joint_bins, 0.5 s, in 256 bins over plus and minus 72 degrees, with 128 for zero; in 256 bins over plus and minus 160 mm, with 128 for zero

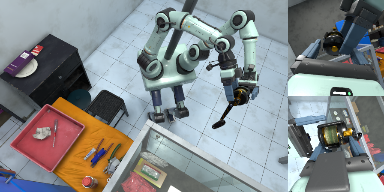R joints 64 -33 97 84 -12 49 -5, 346 94 447, 73 14 -67, 52 -75 41, 79. L joints 3 -4 -8 122 107 82 5, 352 129 440, 51 -76 39, -57 -64 -51, 94. Torso joints 153. Camera 632 -415 1158, -45 15 -88, 24 97 4

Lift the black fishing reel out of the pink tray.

128 128 128 128 128 128 128 188 125 130 131 125 131 123 128 255 128
